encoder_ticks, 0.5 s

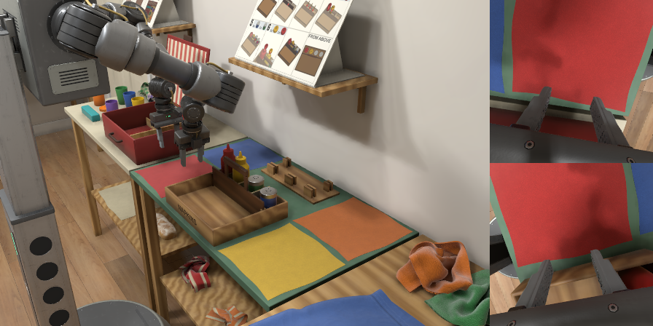R joints 59 12 -94 90 -65 -27 72, 421 -22 104, 1 21 -98, 100 -5 0, 53. L joints 77 23 -124 100 -48 -17 -109, 428 169 102, 0 -9 -100, -100 5 0, 54. Torso joints 919. Base. Camera -249 -1429 842, 48 76 -44, 84 -54 -3
2720,2189,974,3073,1307,1737,2867,53,2922,2307,635,3185,1505,1855,804,54,919,0,0,2048

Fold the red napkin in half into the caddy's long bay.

2724,2122,968,3016,1301,1754,2830,53,2925,2375,611,3248,1530,1817,835,54,919,4,0,1997
